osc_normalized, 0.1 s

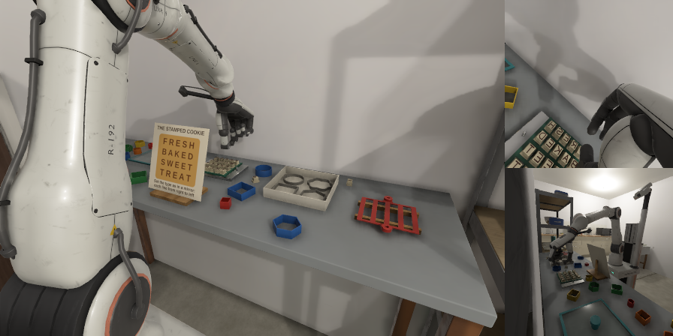R 691 211 901, -1 0 -100, 98 18 0, 8, tips 24 45 155, 25 88 157, 9 62 105, -14 57 94, -30 55 84. Base. Camera -25 -268 1189, 81 44 -39, 47 -88 -2

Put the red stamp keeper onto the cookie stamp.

[0.002, 0.000, 0.001, 0.004, -0.003, -0.008, 0.88, 0.000, 0.000, 0.000, 0.000, 0.000, 0.000, 0.000, 0.000, 0.000, 0.000, 0.000, 0.000, 0.000, 0.000, 0.000, 0.000, 0.000, 0.000]
